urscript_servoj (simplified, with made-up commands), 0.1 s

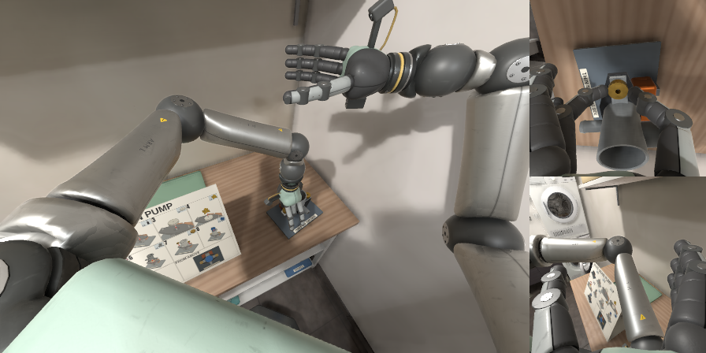R joints 63 14 -18 100 -78 21 160, 474 86 603, -23 97 -7, 97 23 -2, 126, tips 0 -75 145, 23 74 147, 0 74 147, -23 74 147. L joints 88 17 -110 90 -69 -2 28, 522 67 99, 0 -1 -100, 70 71 0, 23, tips 0 22 144, 23 -78 145, 0 -19 146, -23 -79 145. Torso joints 836. Base. Camera 131 24 740, 62 21 -76, 32 -95 0
right: servoj([1.0921, 0.2368, -0.3224, 1.7457, -1.3613, 0.3729, 2.7970])
right: rq_move(0)
right: set_thumb([0.000, -0.075, 0.145])
right: set_index([0.023, 0.074, 0.147])
right: set_middle([0.000, 0.074, 0.147])
right: set_ring([-0.023, 0.074, 0.147])
left: servoj([1.5405, 0.3054, -1.9175, 1.5634, -1.2049, -0.0302, 0.4806])
left: rq_move(208)
left: set_thumb([0.000, 0.022, 0.144])
left: set_index([0.023, -0.078, 0.145])
left: set_middle([0.000, -0.019, 0.146])
left: set_ring([-0.023, -0.079, 0.145])
set_torso([0.836])
set_base([0.000, 0.000, 0.0000])

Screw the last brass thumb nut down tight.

left: servoj([1.5382, 0.3056, -1.8940, 1.5483, -1.2278, -0.0271, 0.5708])
left: rq_move(210)
left: set_thumb([0.000, 0.020, 0.143])
left: set_index([0.023, -0.077, 0.146])
left: set_middle([0.000, -0.019, 0.145])
set_base([0.000, 0.000, 0.0005])
